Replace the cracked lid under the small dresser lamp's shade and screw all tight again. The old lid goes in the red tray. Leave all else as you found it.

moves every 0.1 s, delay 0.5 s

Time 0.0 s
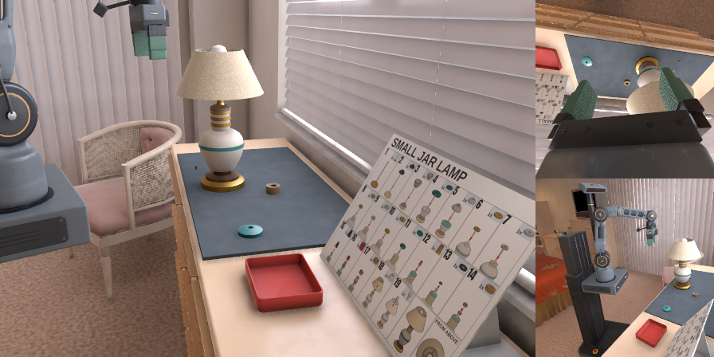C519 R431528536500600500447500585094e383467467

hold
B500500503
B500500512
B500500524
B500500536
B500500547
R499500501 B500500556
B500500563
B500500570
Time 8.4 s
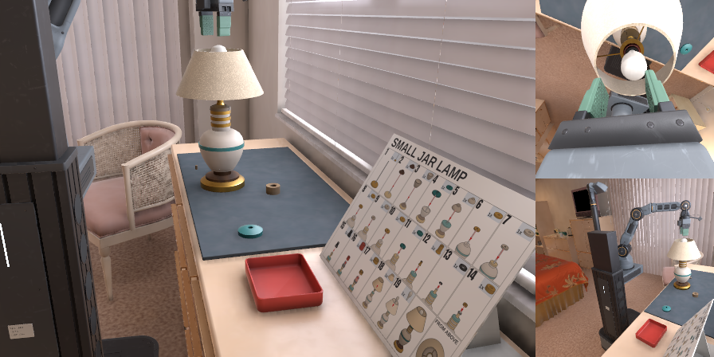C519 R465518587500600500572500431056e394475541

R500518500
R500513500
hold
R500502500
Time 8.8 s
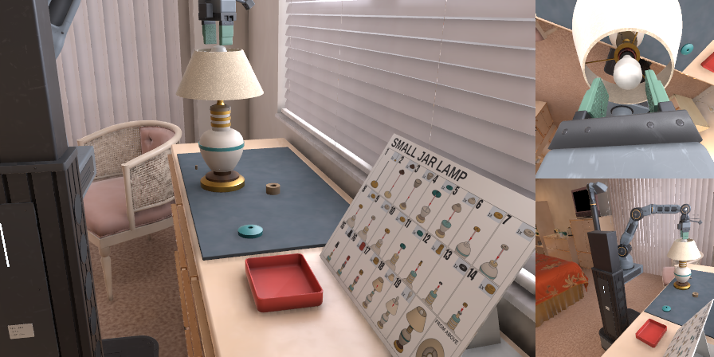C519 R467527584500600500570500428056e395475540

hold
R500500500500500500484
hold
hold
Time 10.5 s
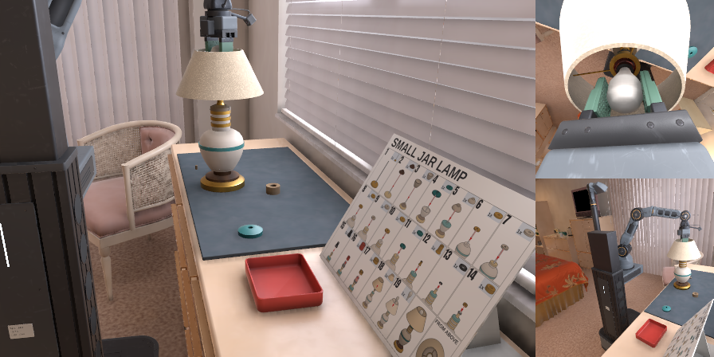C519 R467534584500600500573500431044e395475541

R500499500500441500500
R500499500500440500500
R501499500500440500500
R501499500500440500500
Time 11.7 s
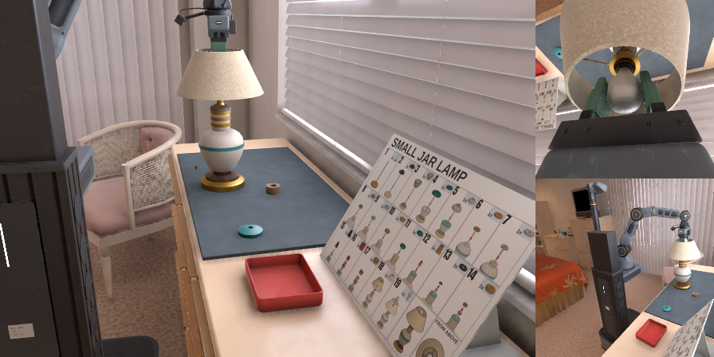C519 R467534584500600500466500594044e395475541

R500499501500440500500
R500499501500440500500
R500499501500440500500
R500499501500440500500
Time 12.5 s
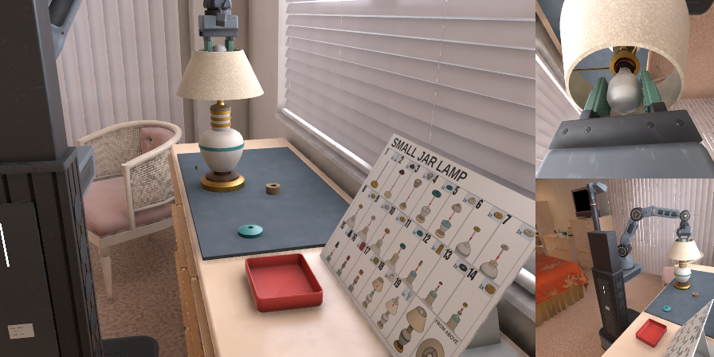C519 R467534584500600500416500446044e395475540

R500500500500465500500
R500500500500487500500
hold
hold
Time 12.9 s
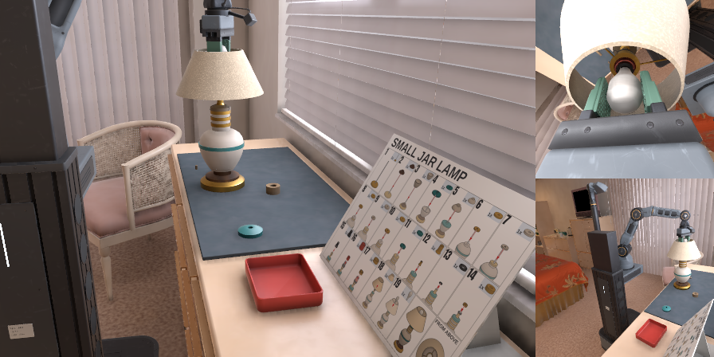C519 R467534584500600500491500400044e395475540

R499500500500500500510
hold
hold
hold
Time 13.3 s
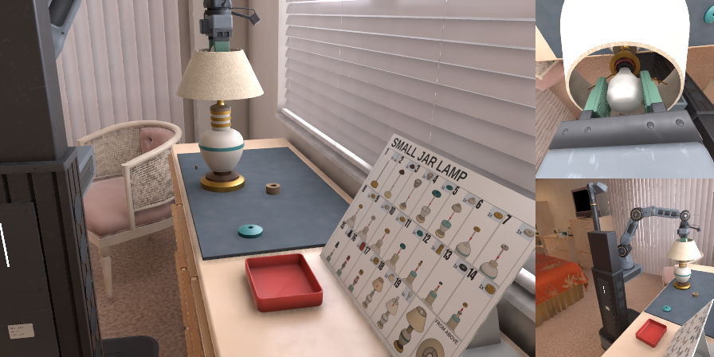C519 R467534584500600500533500406044e395475541

hold
hold
R500500500500505500500
R501500500500525500500
R501500500500547500500
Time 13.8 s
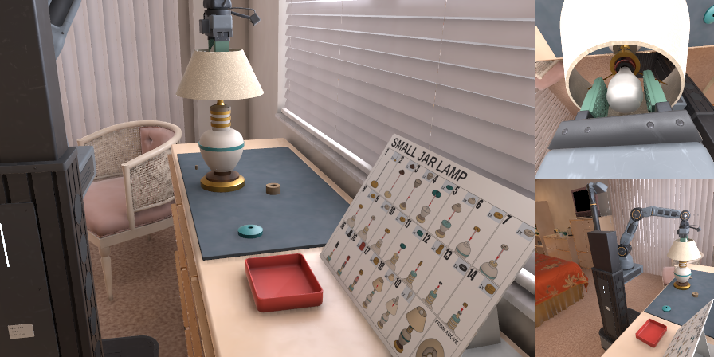C519 R467534584500600500533500406054e395475540

R500500500500558500500
R499500500500559500500
R500499500500560500500
R500499500500560500500
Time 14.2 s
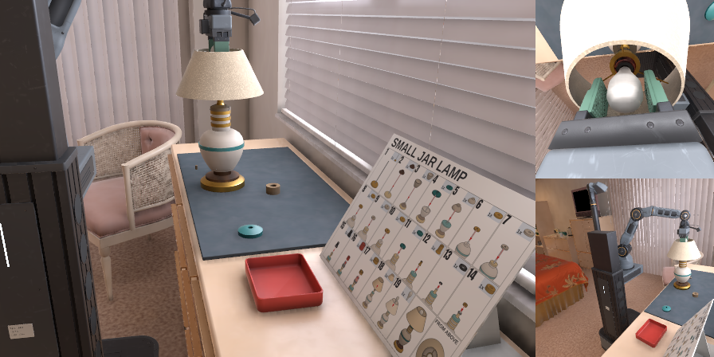C519 R467534584500600500518500402054e395475540

R500500500500559500500
R500500500500559500500
R500500500500560501500
R500500500500560501500
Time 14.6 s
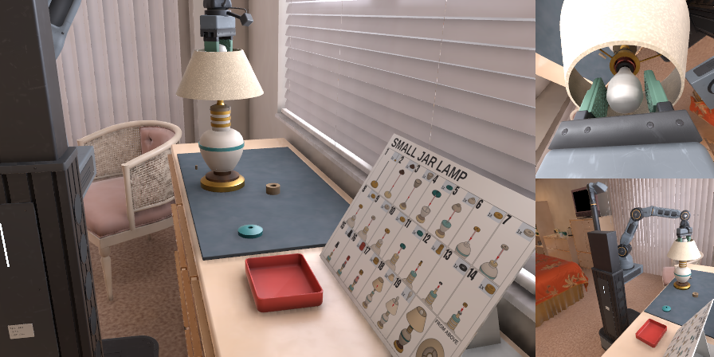C519 R467534584500600500435500424054e395475540

R500500500500560500500
R500500500499560500500
R500500500500560500500
R500500500500560500500
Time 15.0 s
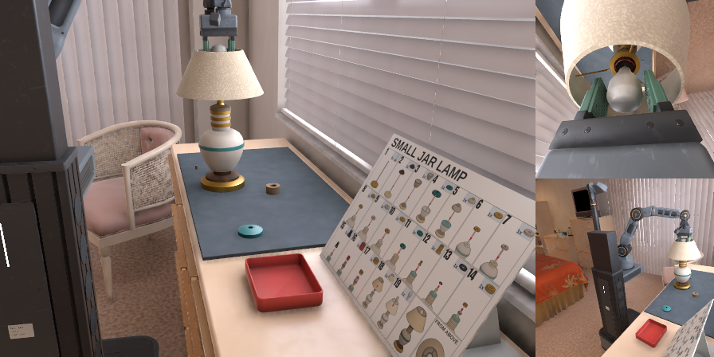C519 R467534584500600500400500502054e395475540

R500500500500560500500
R500500500500560500500
R500500501500560500500
R500500500500560500500
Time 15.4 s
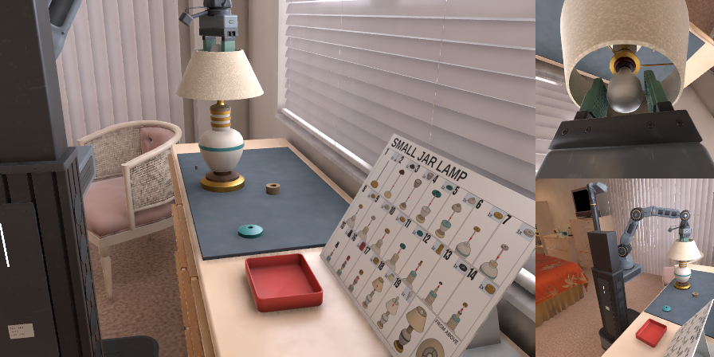C519 R467534584500600500439500579054e395475541

R500500500500559500500
R500500500500560500500
R500500500500559500500
R500500500500560500500
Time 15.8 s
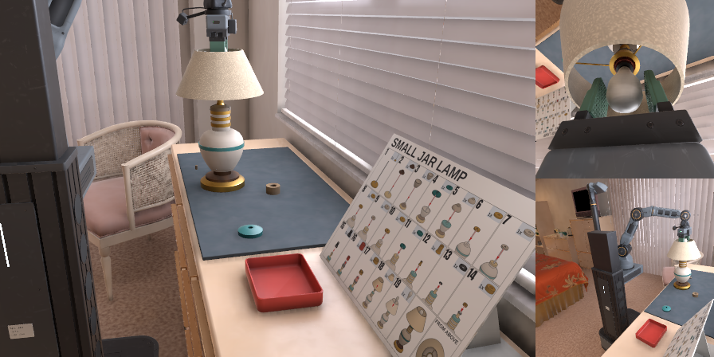C519 R467534584500600500525500597054e395475541

R500500500500560500500
R500500500500560500500
R500500500500560500500
R500500500500555500486
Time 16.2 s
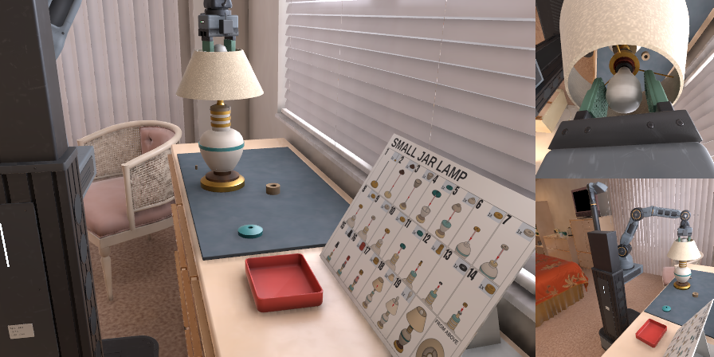C519 R467534584500600500591500542054e395475541

R499500500500535500500
R499499500500513500500
hold
hold
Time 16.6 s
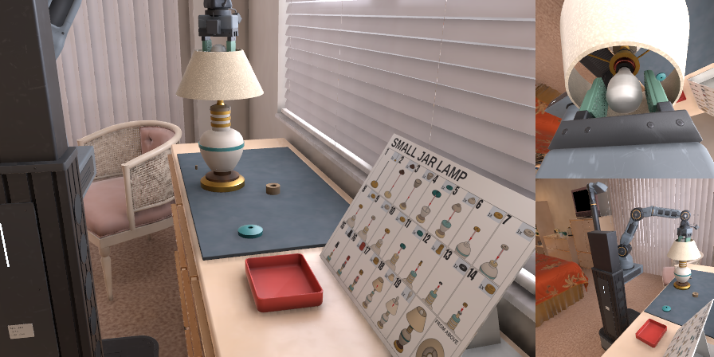C519 R467534584500600500589500455054e395475540

R500500500
R500500500500496500500
R500500500500475500500
R500500500500453500500
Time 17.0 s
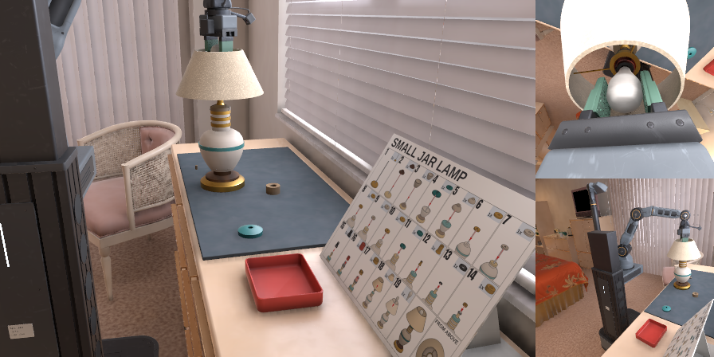C519 R467534584500600500571500430044e395475540

R500500500500443500500
R500500500500440500500
R500500500500439500500
R500500500500440500500
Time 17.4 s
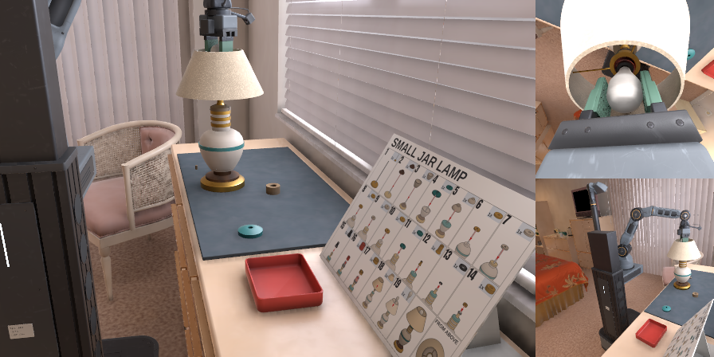C519 R467534584500600500581500442044e395475540

R500500500500440500500
R500500500500441500500
R500500500500440500500
R500500500500440500500
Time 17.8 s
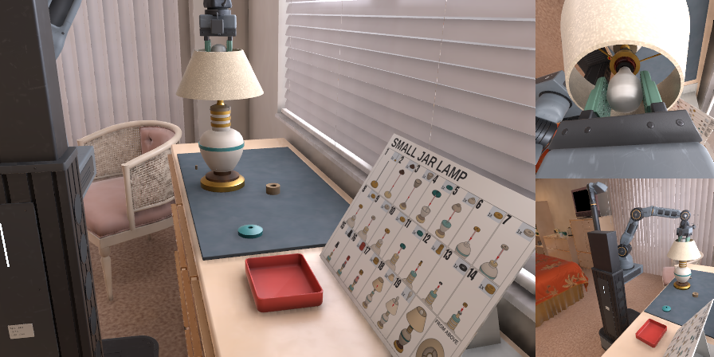C519 R467534584500600500597500526044e395475541

R500500500501440500500
R500500500501440500500
R500500501500440500500
R500500501500440500500
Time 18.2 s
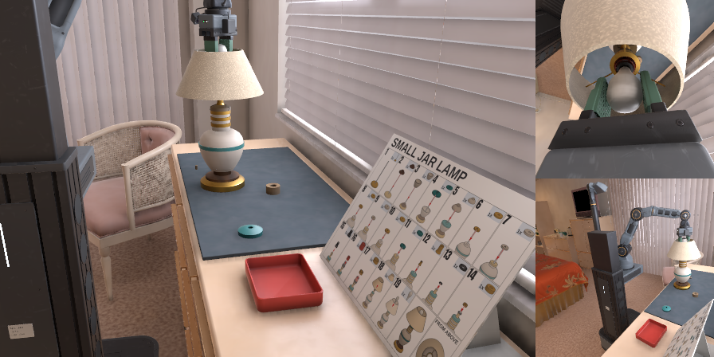C519 R467533584500600500540500592044e395475541

R500500500500440501500
R500500500501440501500
R500500500501440500500
R500500500500440500500
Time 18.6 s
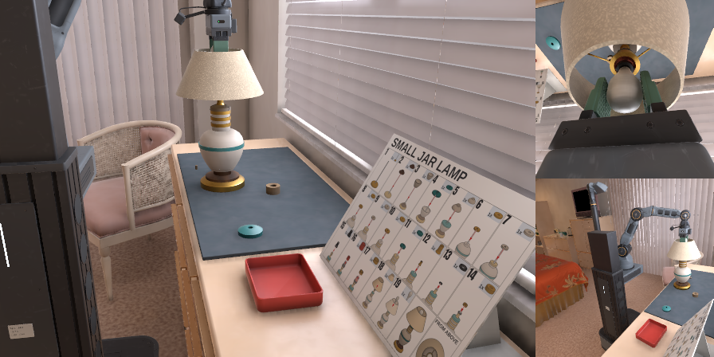C519 R467533584500600500454500589044e395475541

R500500500500440500500
R500500500500440501500
R500500500500440501500
R500500500500439500500
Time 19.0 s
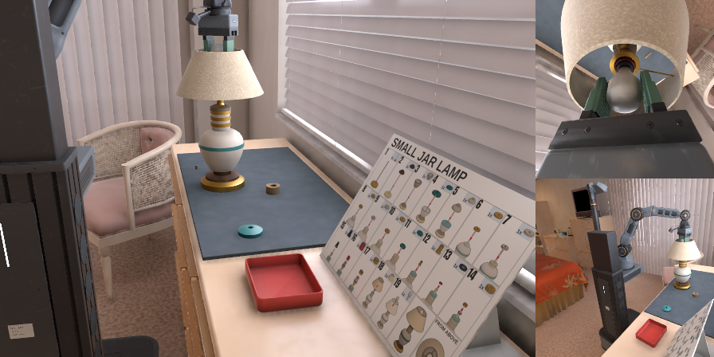C519 R467533584500600500402500519044e395475540

R500500500500440500500
R500500500500440500500
R500500500500440500500
R500500500500445500500
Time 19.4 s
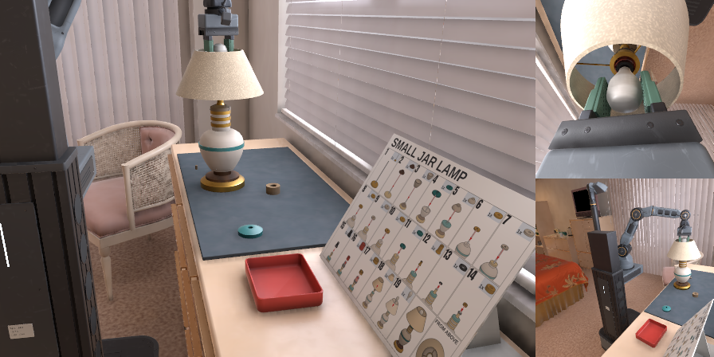C519 R467533584500600500425500434044e395475540

R500500500500465500500
R500500500500487500500
hold
hold
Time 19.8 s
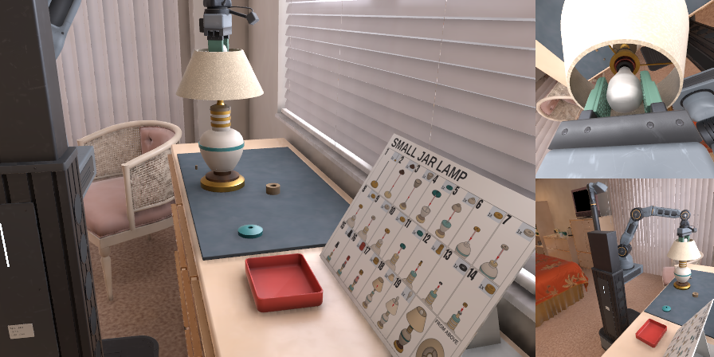C519 R467533584500600500504500400044e395475540

R500500500500500500510
hold
hold
hold
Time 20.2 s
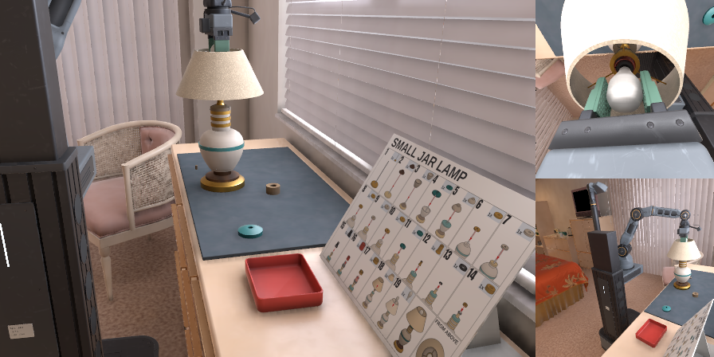C519 R467533584500600500535500406044e395475540

hold
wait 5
R500500500500504500500
R500500500500525500500
R500500500500547500500
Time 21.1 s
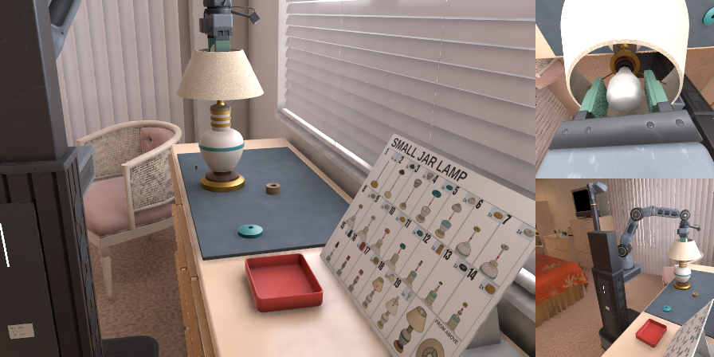C519 R467533584500600500535500406054e395475540

R500500500500558500500
R500500500500560500500
R500500500500561500500
R500500500500560500500
R500500500500560500500
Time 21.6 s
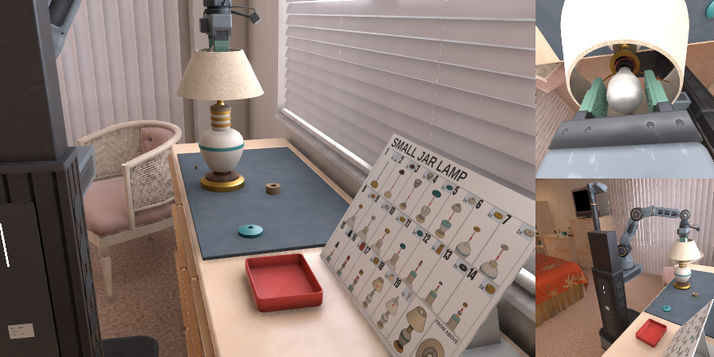C519 R467533584500600500510500401054e395475540

R500500500500560501500
R500500501500560501500
R500500500499560500500
R500500500499559500500
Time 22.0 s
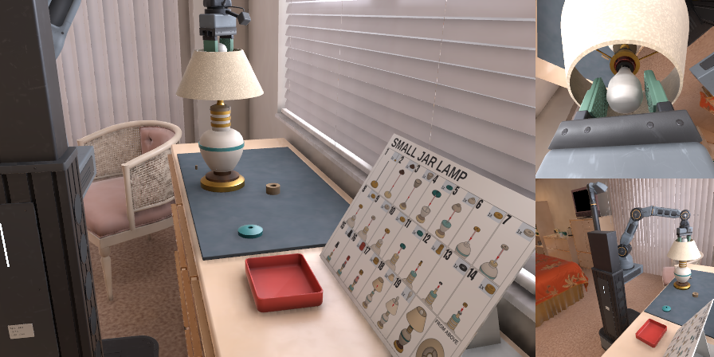C519 R467533584500600500429500430054e395475540

R500499500500560500500
R500500500500560500500
R500500500500560500500
R500500500500559500500
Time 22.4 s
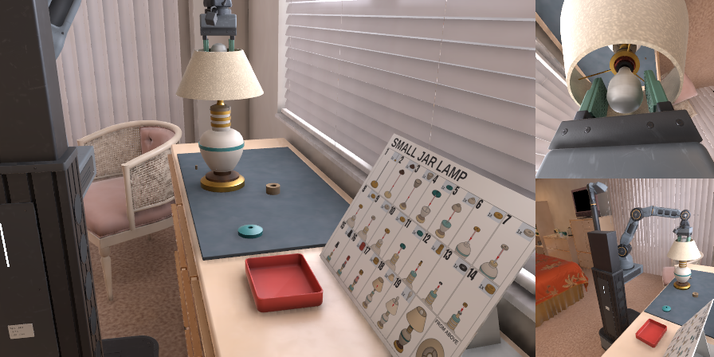C519 R467533584500600500401500512054e395475541

R500500500500559500500
R500500500500560500500
R500500500500561500500
R500500500500560500500
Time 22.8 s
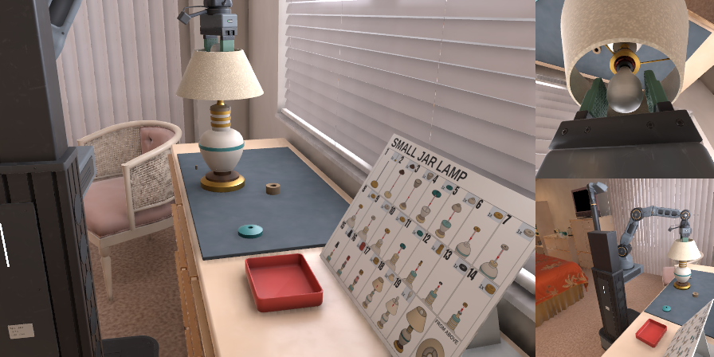C519 R467533584500600500448500586054e395475541

R500500500500560500500
R500500500500560500500
R500499500500560500500
R500499500500560500500
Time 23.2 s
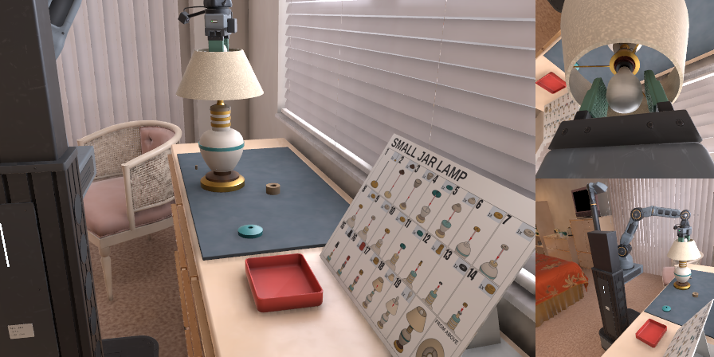C519 R467533584500600500534500594054e395475541

R500500500499560500500
R500500500499560500500
R500500500500556500486
R499500500500536500500
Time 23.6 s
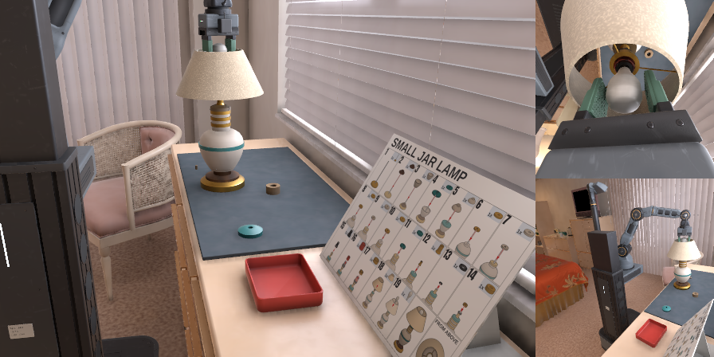C519 R467533584500600500595500532054e395475540

hold
hold
hold
hold
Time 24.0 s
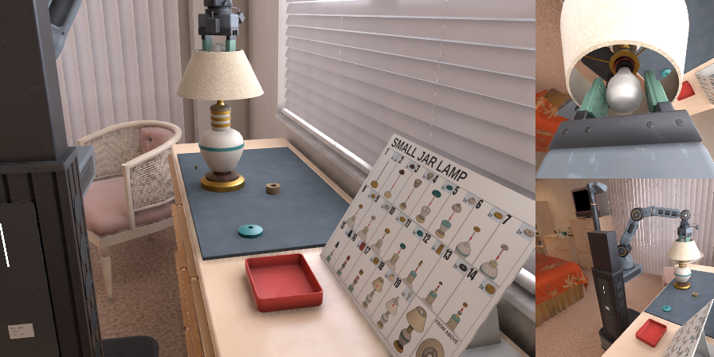C519 R467533584500600500584500446054e395475541

R500500500500496500500
R500500500500475500500
R500500500500453500500
R500500500500442500500
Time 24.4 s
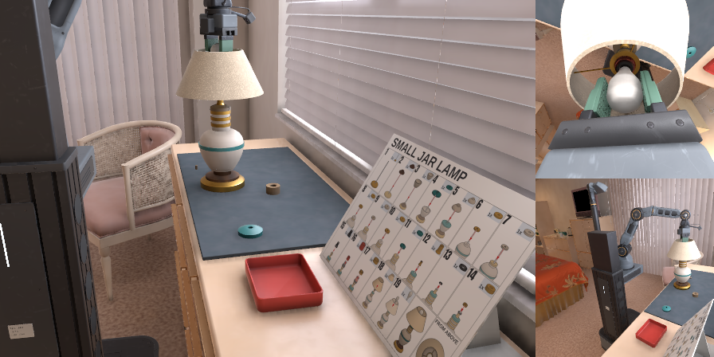C519 R467533584500600500571500430044e395475541

R500500500501440500500
R500500500501440500500
R500500500500440500500
R500500500500440500500
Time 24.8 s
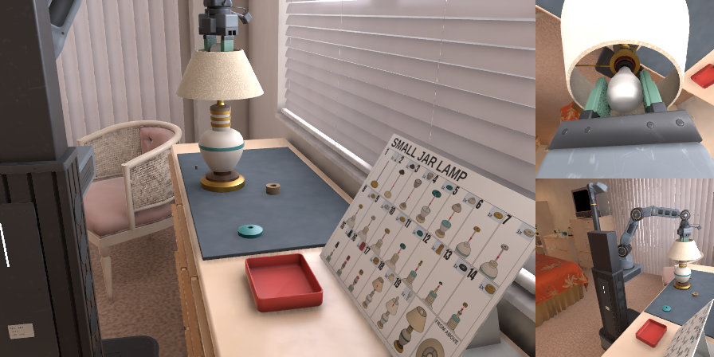C519 R467533584500600500591500459044e395475541

R500500500500440500500
R500500500500440500500
R500500500500440500500
R500500500500440500500
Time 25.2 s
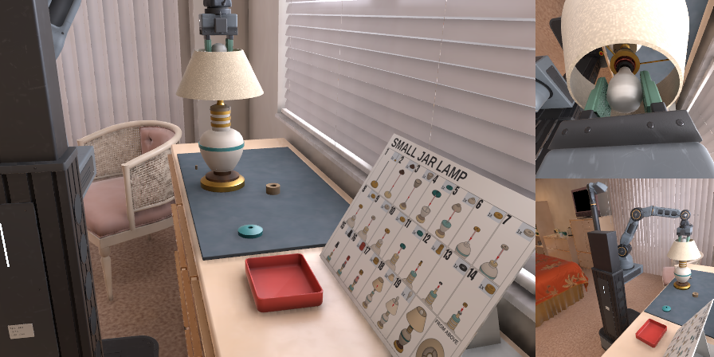C519 R467533584500600500588500547044e395475540

R500500500500440501500
R500500500500441501500
R500500500500441500500
R500500500500440500500
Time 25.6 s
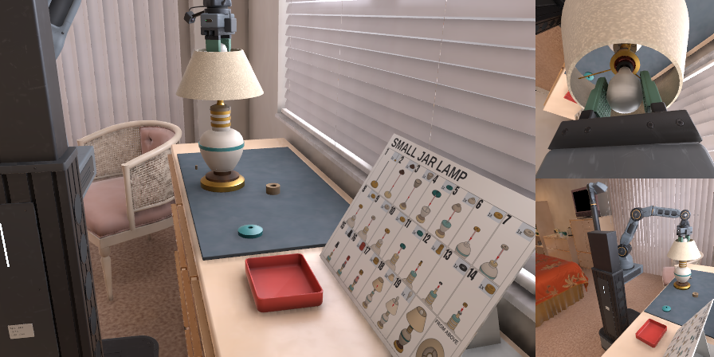C519 R467533584500600500518500598044e395475540

R500500501500440500500
R500500501500439501500
R500500500500439501500
R500500500501440500500
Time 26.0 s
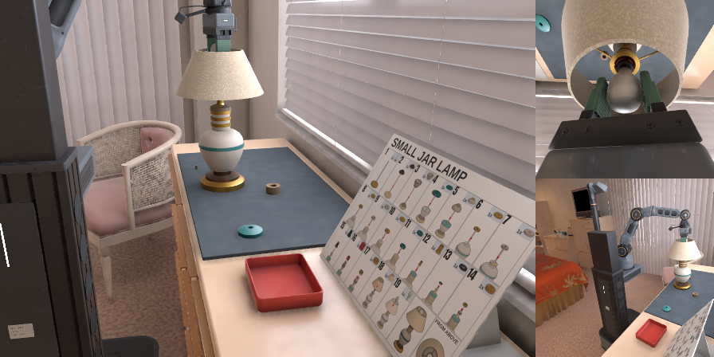C519 R467533584500600500435500576044e395475540

R500500500500441500500
R500500500500440500500
R500500500500440501500
R500500500500440500500
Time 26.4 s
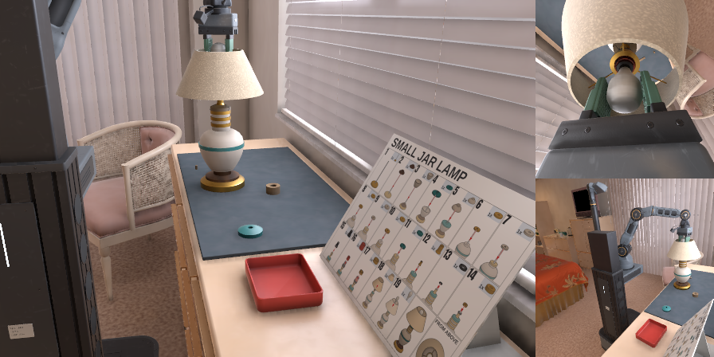C519 R467533584500600500400500496044e395475540

R500500500500440500500
R500500500500440500500
R500500500500444500500
R500500500500465500500
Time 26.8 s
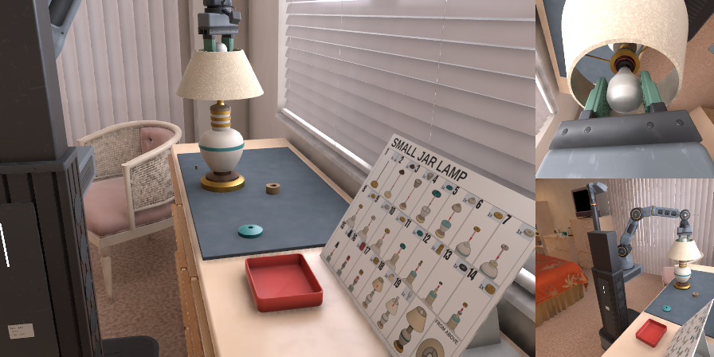C519 R467532584500600500441500419044e395475540

R500500500500487500500
hold
hold
R500500500500500500514
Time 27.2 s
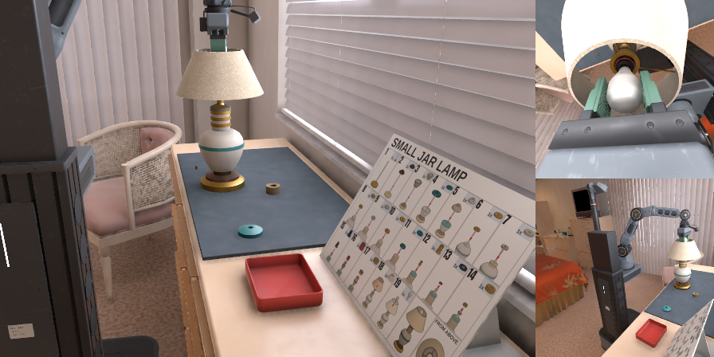C519 R467532584500600500514500401044e395475540

hold
hold
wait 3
R500500500500504500500
R500500500500521500500
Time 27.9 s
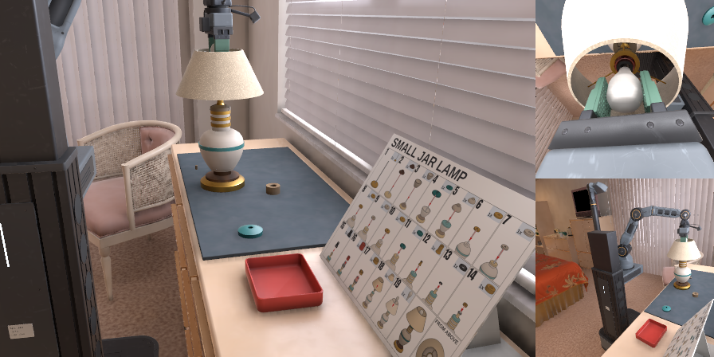C519 R467532584500600500535500406044e395475540

R500500500500540500500
R500500500500549500500
R500500500500550500500
R500500500500551500500
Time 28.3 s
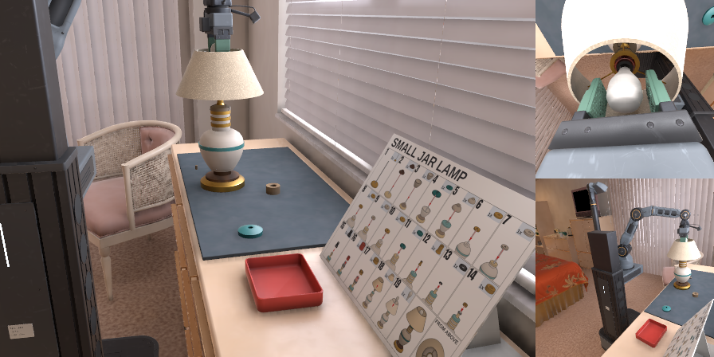C519 R467532584500600500533500406058e395475540

R500499500500551500500
R500499500499551500500
R500500501500551500500
R501500501500550495500
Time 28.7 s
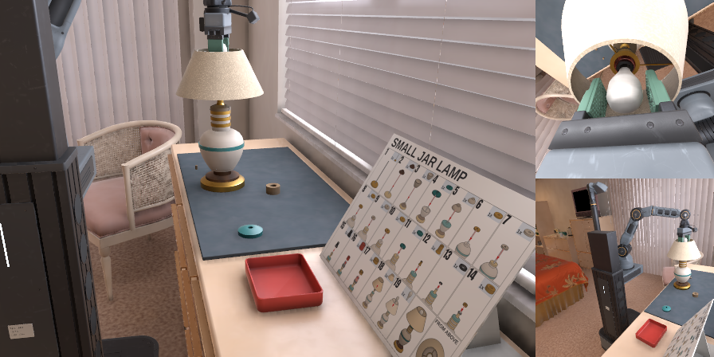C519 R467532584500600500468500405058e395475540

R501500499499550489500
R501499499501550486500
R502499500503551485500
R502499499505550485500
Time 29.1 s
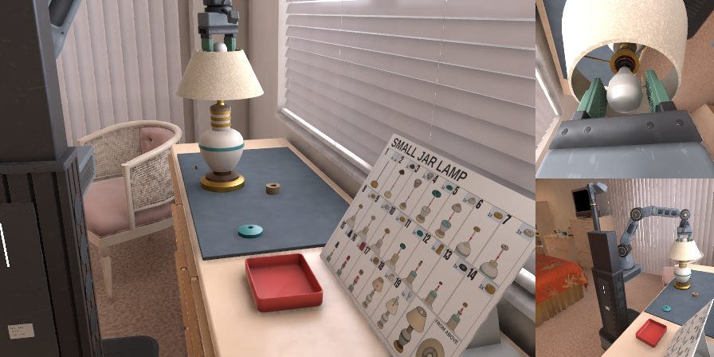C519 R467532584500600500416500446058e395475540

R502499500508549484500
R501498500510548483500
R501498499512547482500
R502498499515547482500
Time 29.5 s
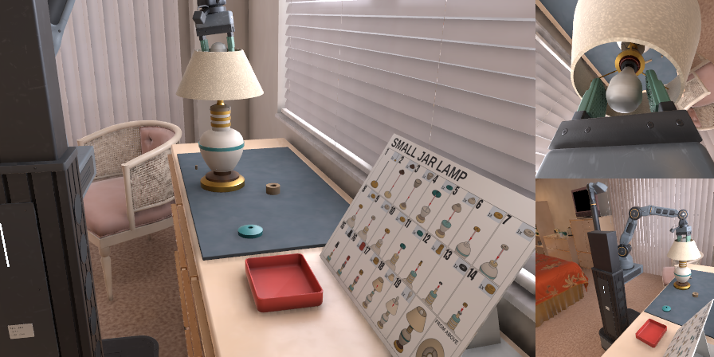C519 R468532584518598495406518528058e390473539

R501498500518546481500
R501498500520545480500
R501499500520541481482
R501499500513525489500
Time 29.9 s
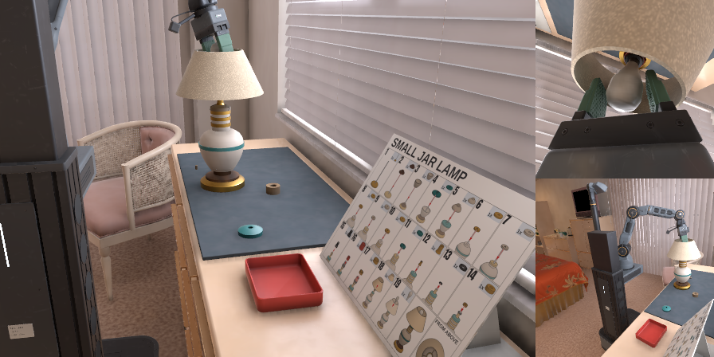C519 R469532583536592489454528584058e385471538

R500499500505509496500
hold
R500500500
hold
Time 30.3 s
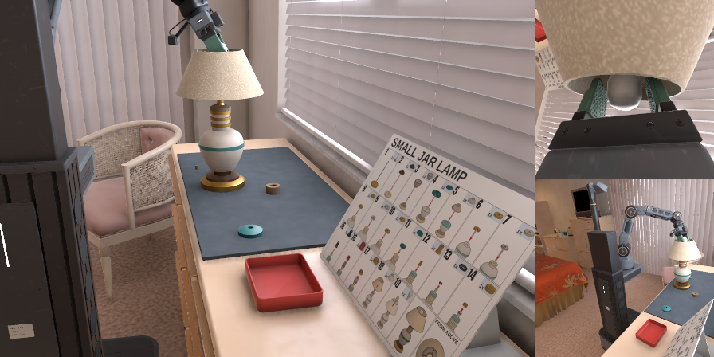C519 R469531583553583484522505597058e381470537

hold
hold
R500500501500486500500
R501500502500471500500
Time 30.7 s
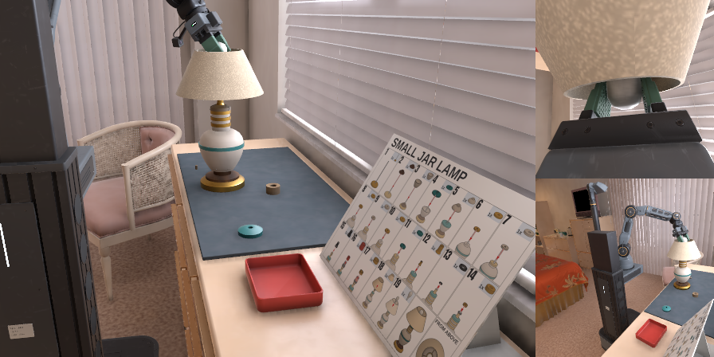C519 R469531583555582483530500596044e381470537

R500499503500465500500
R500499503500466500500
R500499503500466500500
R499499503500466500500
R499499503499467499500
R499499502499467499500
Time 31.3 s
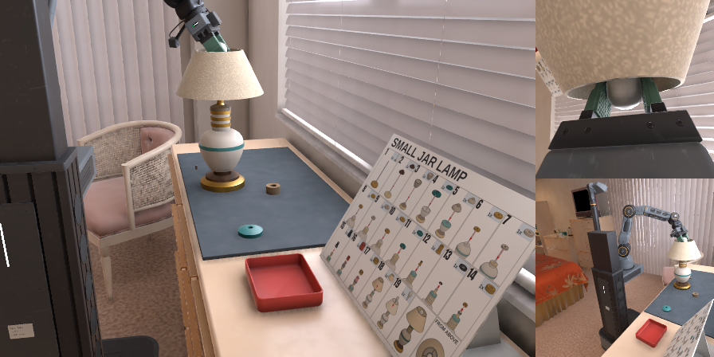C519 R469531584557582499502500600044e377468532

R499499502500466500500
R498499502500465500500
R498499502500465499500
R498498502500465499500
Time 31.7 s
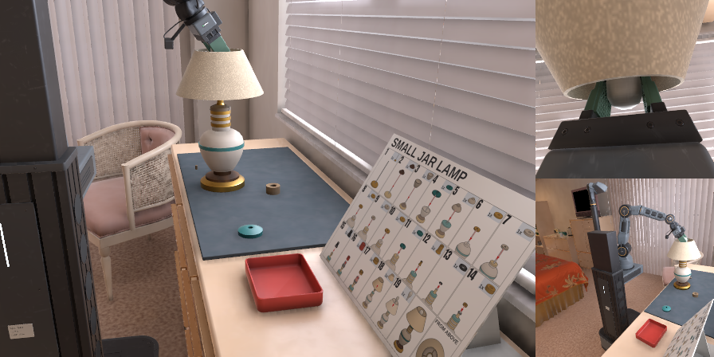C519 R469531585550582527454499589044e375467528

R497498501500465499500
R497500501500464500500
R497500500500464500500
R497499500500466500500
